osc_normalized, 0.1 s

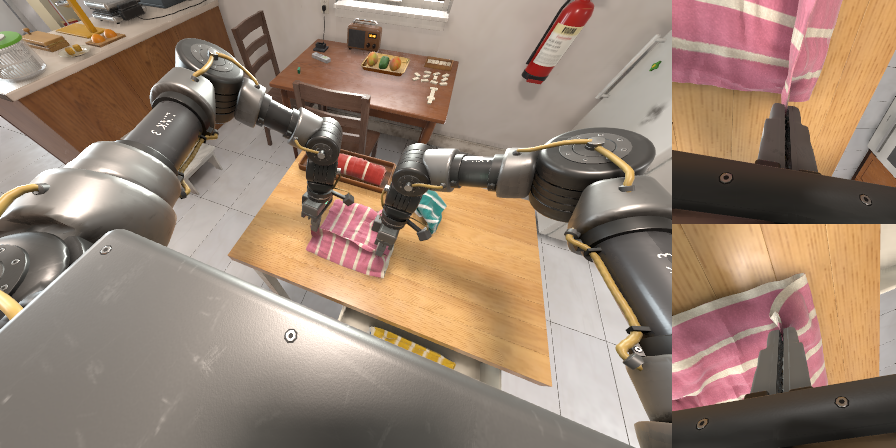R 433 11 917, -27 4 -96, -96 4 27, 2. L 438 225 919, -26 5 -96, -96 4 27, 2. Base. Camera 115 26 1520, 50 20 -84, 37 -93 0

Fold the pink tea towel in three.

[0.035, -0.003, -0.032, 0.002, 0.028, 0.006, 0.98, 0.041, -0.002, -0.035, -0.002, 0.013, -0.008, 1.00, 0.000, 0.000, 0.000]
